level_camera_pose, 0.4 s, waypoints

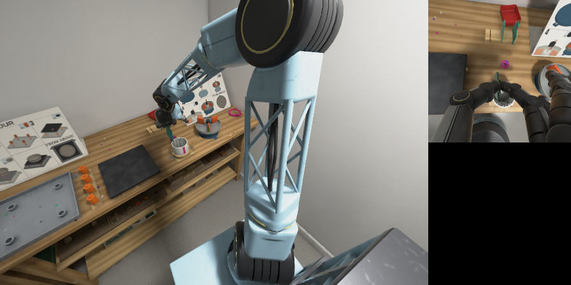R -241 537 695, -25 85 46, 80 -8 59, 0, tips 0 -10 174, 30 99 174, 0 9 177, -30 97 176. Base. Camera 757, 0 70 72, 100 0 0
R440634424475585546580492559000t500500500i500500500m500500500r500500500 B500500500

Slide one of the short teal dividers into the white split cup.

R446638418475586545580493559000t500525485i500497501m500458472r500499500
